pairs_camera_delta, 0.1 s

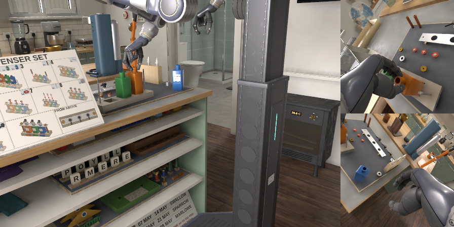R 170 -422 1485, 3 95 32, -93 -9 36, 34, tips 15 22 124, 24 72 126, 6 71 125, -10 40 66, -21 39 59. L -162 -209 1302, 4 96 28, 97 -11 23, 15, tips 15 -31 125, 24 -61 125, 6 -62 126, -10 -43 56, -22 -42 51. Base. Camera 1247, -3 -95 -32

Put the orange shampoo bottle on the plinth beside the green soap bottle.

R: position x=+0 y=+0 z=+0 grip=+1 thumb thumb_x=+0 thumb_y=+0 thumb_z=+0 index index_x=+0 index_y=+0 index_z=+0 middle middle_x=+0 middle_y=+0 middle_z=+0 ring ring_x=+0 ring_y=+0 ring_z=+0 little little_x=+0 little_y=+0 little_z=-1 | L: position x=+0 y=+8 z=+3 rotation rx=+0.0 ry=+0.0 rz=+0.1 grip=-15 thumb thumb_x=+1 thumb_y=-15 thumb_z=-4 index index_x=-1 index_y=+5 index_z=-2 middle middle_x=+0 middle_y=+9 middle_z=-4 ring ring_x=+0 ring_y=+0 ring_z=+0 little little_x=+1 little_y=+1 little_z=+0 | base forward=+0 left=+0 turn_left=+0.0
